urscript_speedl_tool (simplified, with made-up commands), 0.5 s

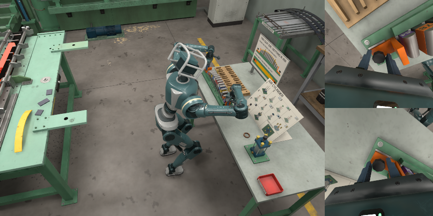R 550 1321 1237, 1 100 0, -81 1 59, 42. L 434 1320 1768, -1 100 1, -49 0 -87, 42. Base. Camera 2229, -1 73 68, 100 1 0

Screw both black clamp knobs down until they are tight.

right: speedl(in_tool([0.000, 0.001, -0.001, 0.00, -0.01, -2.05]), a=5)
right: rq_move(158)
left: speedl(in_tool([-0.001, 0.000, 0.000, -0.01, -0.01, -2.05]), a=5)
left: rq_move(159)
set_base([0.000, 0.000, 0.000])
